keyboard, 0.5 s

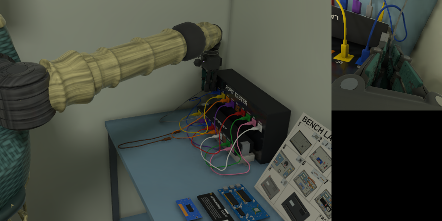R 196 708 1641, 0 100 0, -35 0 94, 14. Base. Camera 862, 1 45 89, 100 -2 0

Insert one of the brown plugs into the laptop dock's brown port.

> r8 w1 z10
